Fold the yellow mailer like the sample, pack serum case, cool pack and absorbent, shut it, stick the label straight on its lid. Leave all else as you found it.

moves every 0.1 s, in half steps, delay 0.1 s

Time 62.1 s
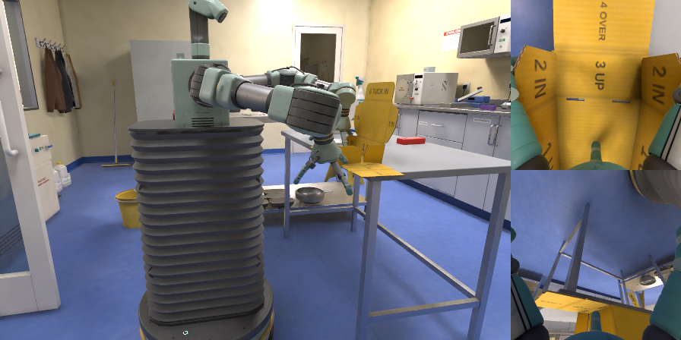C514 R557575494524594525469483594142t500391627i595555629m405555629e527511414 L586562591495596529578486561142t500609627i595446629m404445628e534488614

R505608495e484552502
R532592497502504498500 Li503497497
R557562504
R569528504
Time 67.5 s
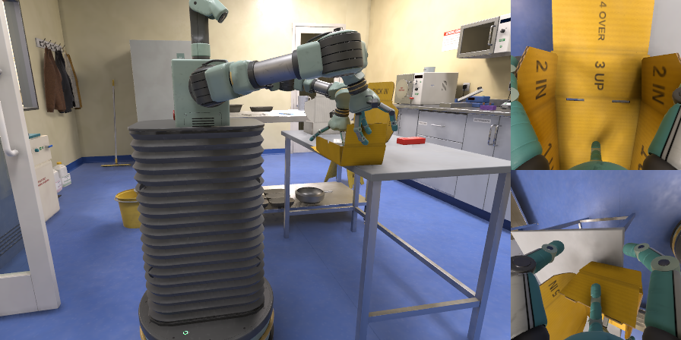C514 R596535507544590506419537546092t500441647i546526646m457525647e545481438 L586562591495596528578486561142t500609627i593446630m404445628e534488615

R504508554502500488500t500506500i487493499m511494499 Li502498498
R506514552502500488500t500516498i476486495m522487495 Li502499498m502503503
R505520550502500488500t500525497i472484492m527484492 Lt500498501
R507526547503500490500t500499500i510506501m489506501
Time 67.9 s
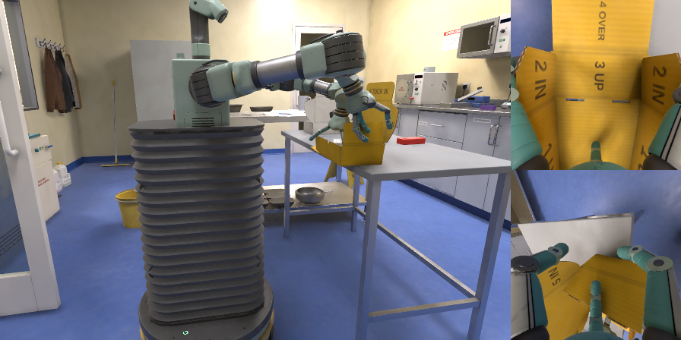C514 R597536515550586506422542546069t500450647i534520645m467519645e548481444 L586562591495596528578486561142t500610627i595445629m404445628e534488615

R509530545m476514504 Li501499499
R510534541i521512504m469518504
R511536537500500498500m478513500
R511536533t500499500m483510499
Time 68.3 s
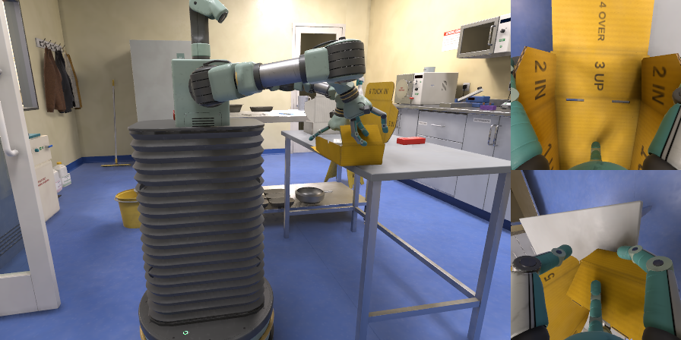C514 R598540522554584507424545547079t500451646i540523646m460523647e551485450 L586562591495596528578486561142t500609627i596444628m404444628e534488615

R512540529 Li500501500m503504503
R512538525m491507499 Lt500500501i499501501
R513538518m497504499
R512536514m501502500 Lm502504503
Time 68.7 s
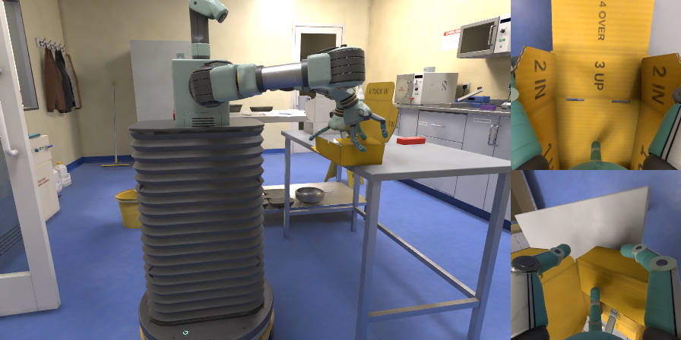C514 R600545527554584507424545547092t500450646i543525646m446530646e553488454 L586562591495596528578486561142t500609627i596445628m405445629e534488615

R514532510m504500501
R511530508m507499501 Lt500498501
R509526505m508497501
R504524501m509496501
